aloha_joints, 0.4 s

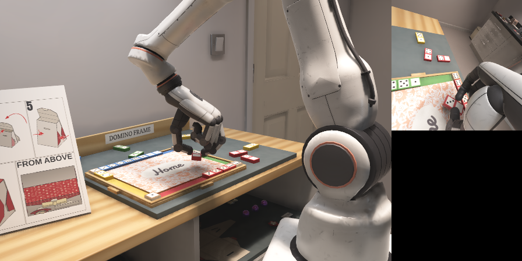R joints 20 13 108 -53 100 115, 432 -234 63, 9 1 -100, -92 -38 -9, 9, tips 25 44 155, 25 85 157, 9 64 89, -14 61 79, -31 59 72. Torso joints 449. Base. Camera 50 648 372, 39 -89 -24, -92 -40 -2
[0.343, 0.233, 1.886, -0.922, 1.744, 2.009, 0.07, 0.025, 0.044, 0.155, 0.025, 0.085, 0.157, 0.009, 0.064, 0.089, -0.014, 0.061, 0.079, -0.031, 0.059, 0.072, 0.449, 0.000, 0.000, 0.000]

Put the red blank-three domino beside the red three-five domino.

[0.365, 0.220, 1.907, -0.656, 1.881, 2.435, 0.00, 0.025, 0.051, 0.152, 0.026, 0.078, 0.154, 0.009, 0.064, 0.090, -0.014, 0.062, 0.079, -0.030, 0.059, 0.073, 0.449, 0.000, 0.000, 0.000]
